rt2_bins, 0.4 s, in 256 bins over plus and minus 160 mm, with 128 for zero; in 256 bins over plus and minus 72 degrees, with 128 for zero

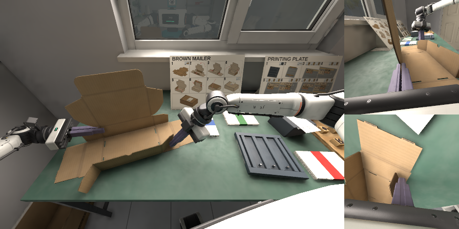R 417 -102 758, 9 52 -85, -95 -21 -23, 0. L 557 194 790, 3 -98 -20, -100 -3 2, 3. Base. Head -16 44. Camera 149 -22 1206, 69 -20 -69, -27 -96 0

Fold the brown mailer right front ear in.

0 151 165 130 128 120 154 254 128 128 128 128 128 128 255 128 128 128 128 128
